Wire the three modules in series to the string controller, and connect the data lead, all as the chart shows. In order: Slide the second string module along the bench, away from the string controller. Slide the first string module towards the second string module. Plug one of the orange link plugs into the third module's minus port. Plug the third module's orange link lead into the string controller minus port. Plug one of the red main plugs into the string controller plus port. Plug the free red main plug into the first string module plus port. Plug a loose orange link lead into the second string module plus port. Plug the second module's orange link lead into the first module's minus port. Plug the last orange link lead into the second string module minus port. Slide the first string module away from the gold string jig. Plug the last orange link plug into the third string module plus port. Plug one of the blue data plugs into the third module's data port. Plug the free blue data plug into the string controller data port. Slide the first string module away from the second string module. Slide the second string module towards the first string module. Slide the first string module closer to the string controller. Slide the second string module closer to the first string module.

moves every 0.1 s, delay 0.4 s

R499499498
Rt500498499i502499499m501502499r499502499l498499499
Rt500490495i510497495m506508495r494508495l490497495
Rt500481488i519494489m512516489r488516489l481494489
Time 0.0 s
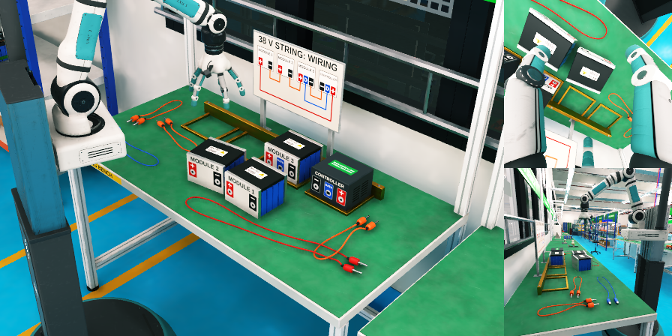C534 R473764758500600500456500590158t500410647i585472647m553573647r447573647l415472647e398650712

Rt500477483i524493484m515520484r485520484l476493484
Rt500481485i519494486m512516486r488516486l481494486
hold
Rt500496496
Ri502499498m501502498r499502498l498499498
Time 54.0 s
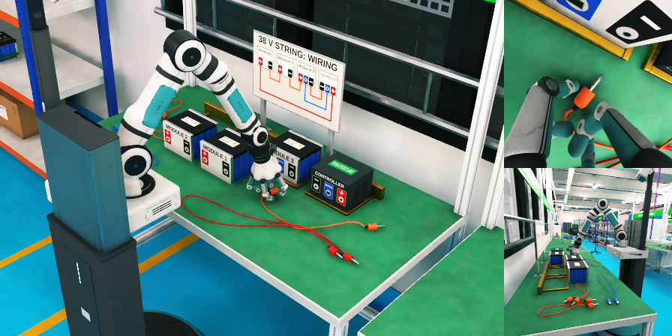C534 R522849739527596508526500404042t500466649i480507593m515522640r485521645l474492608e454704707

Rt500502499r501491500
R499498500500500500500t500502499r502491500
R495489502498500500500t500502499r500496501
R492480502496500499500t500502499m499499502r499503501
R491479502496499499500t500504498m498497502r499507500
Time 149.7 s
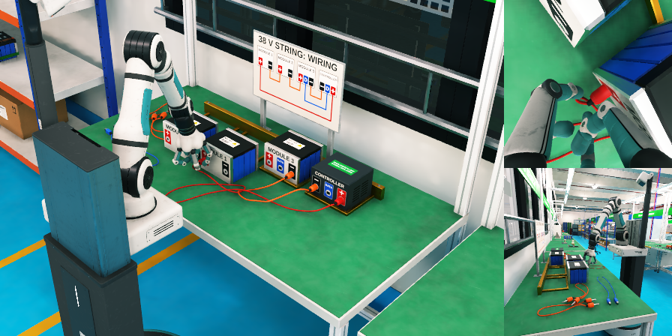C534 R454841773517597516571499430034t500476645i483508594m515521646r485520645l474492608e426701700

R497491496t500498501
R495483494t500498501
R493475491
R491472489t500499501
R492476491
R495484494t500499501
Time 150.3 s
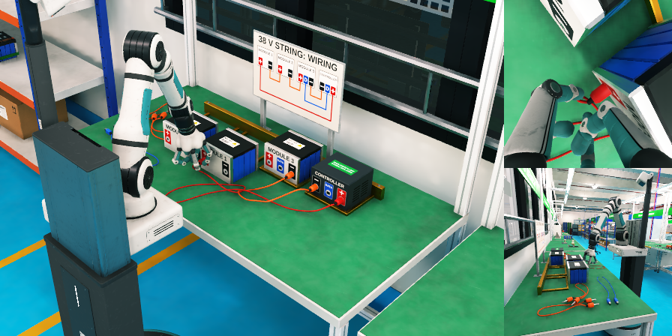C534 R453839772517597515571499430035t500477645i483508594m515521646r484521647l474492608e426700699

R498492497t500499501
Rt500499501
R500499499
hold
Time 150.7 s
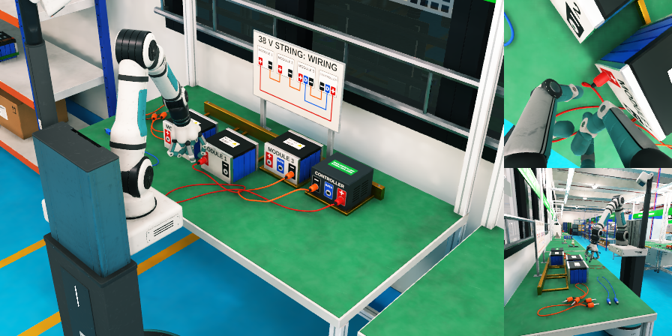C534 R450829769517597516571499430036t500475646i482508594m515521646r484521647l474492608e422695689

hold
B500505500
B500513500
B499522500
B498530500
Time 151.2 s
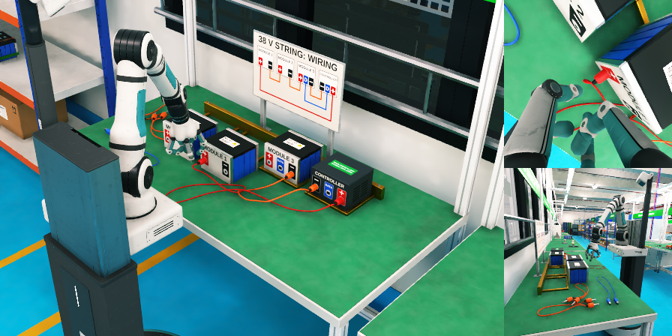C534 R449827768517597516571499430037t500474647i482508594m515521646r484521647l474492608e422695687

B498538500
B498545500
B497550499
B497555499
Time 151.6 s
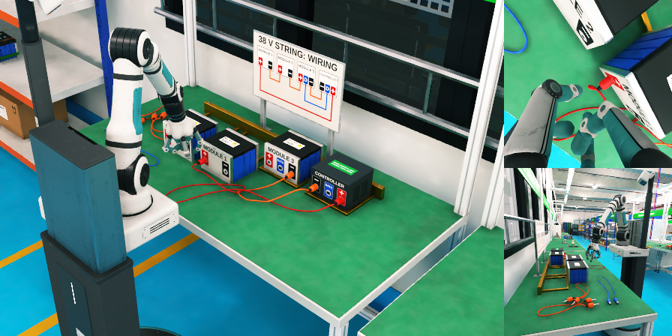C534 R445827773517597516571499430037t500474647i482508594m515521646r484521647l474492608e418695691

B497558500
R500499499 B497560500
B497560500
B497560500
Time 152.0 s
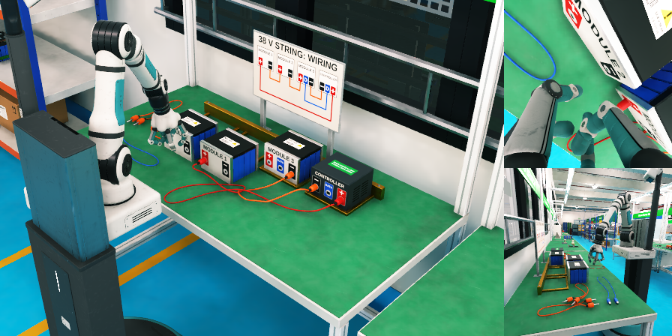C534 R430827786517597516571499429037t500474647i483508594m515521646r484521647l474492608e404695704

B497558500
B497555499
B497550499
B498544500
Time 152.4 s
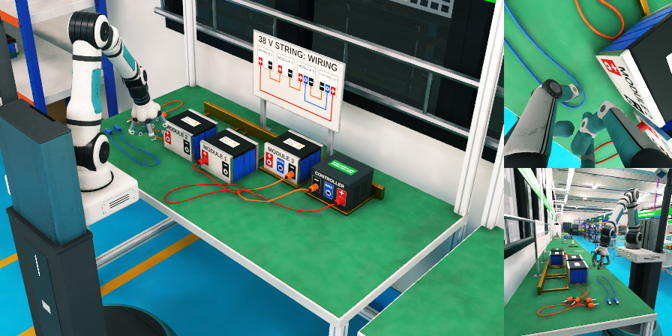C534 R410827804517597515571499429037t500474647i483508594m515521646r484521647l474492608e385695721

B498537500
B499529500
B499521500
B499513500
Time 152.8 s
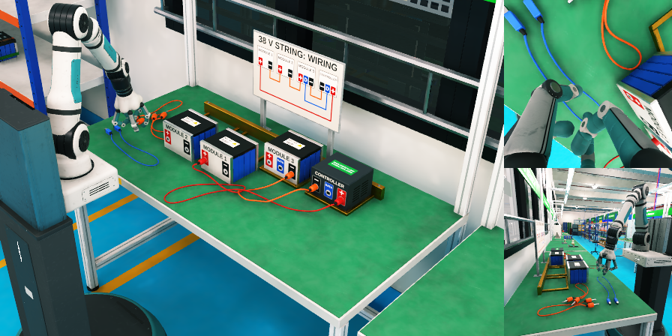C534 R393827819517597515571499429037t500474647i482508594m515521646r484521647l474492608e367695737

hold
hold
hold
hold
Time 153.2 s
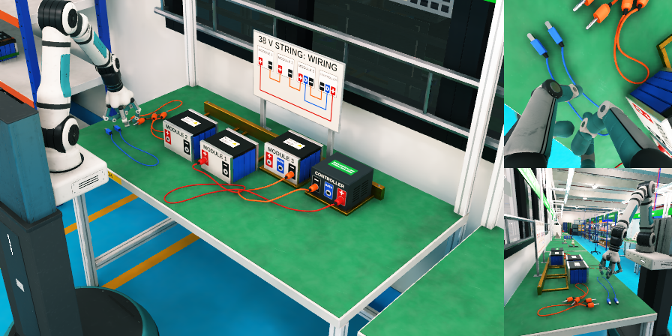C534 R384827827517597515571499429037t500474647i482508594m515521646r484521647l474492608e357695746

hold
R506500511500498500500
R514500525500496499500
R522501539499493499500
